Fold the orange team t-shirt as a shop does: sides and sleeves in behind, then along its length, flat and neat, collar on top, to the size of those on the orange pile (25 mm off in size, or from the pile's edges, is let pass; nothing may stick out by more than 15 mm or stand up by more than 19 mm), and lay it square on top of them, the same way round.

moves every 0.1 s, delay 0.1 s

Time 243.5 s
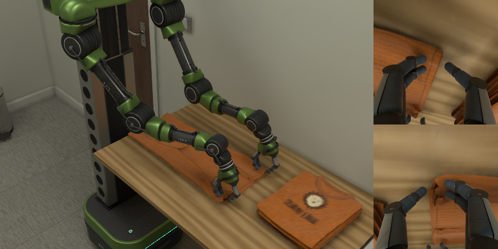C535 R540822581495600504425493566034t500474645i512525647m488525646e452759631 L585822624495600504582506443035t500526646i512475646m488475647e514766695

R501484503497500496500 L496484498497500496500
R502484504498500497500 L496484498498500497500
R501485504498500497500 L495485498498500497500
R502484505 L494484498
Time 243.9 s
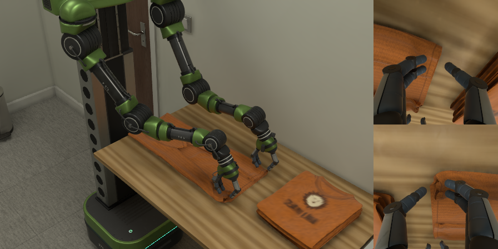C535 R540817582500600500425500566034t500474645i512525647m488525646e450762632 L584817623500600500582500443035t500526646i512475646m488475647e512768697

R502484506498500498500 L493484498499500498500
R502484507 L492484498499500498500
R501485508498500498500 L492484498499500498500
R501485508 L491485498499500498500
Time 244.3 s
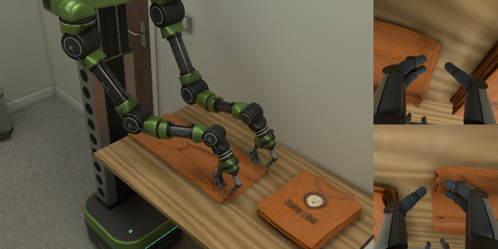C535 R542812584502600498425503566034t500474645i512525647m488525646e449762634 L582812622502600499582497443035t500526646i512475646m488475647e510769697

R501485507 L492485498498500498500
R501489505499500499500 L493489499
hold
L498497500
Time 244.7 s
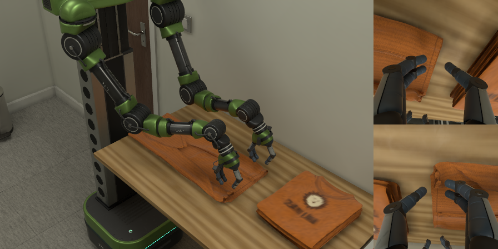C535 R542808586504600497425505566034t500474645i512525647m488525646e449763635 L580808621504600497582495443035t500526646i512475647m488475647e508770698

hold
R499499501
hold
R499500501
R501503502501500500500
R503507503501500501500
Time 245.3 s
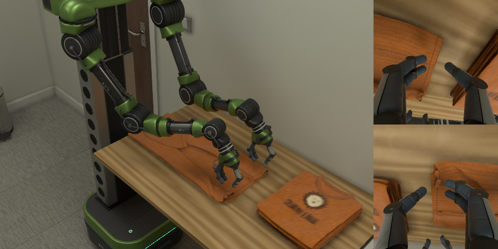C535 R542807586504600496425505566034t500474645i512525647m488525646e449763635 L580807621504600497582495443035t500526646i512475647m488475647e508770698

R505512504502501502500
R506515505502501502500
R506518505502501502500
R505520504502501502500
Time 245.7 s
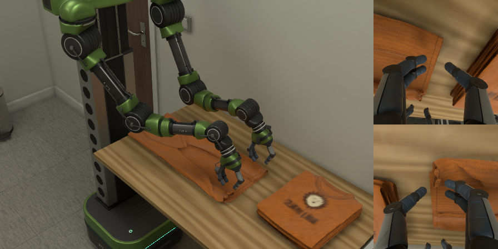C535 R544811587502600498426502567034t500474645i512525647m488525646e450762635 L580807621504600497582495443035t500526646i512475647m488475647e508770698

R504522504502501503500
R503523503502501503500
R502522503502501502500
R500522502502502502500
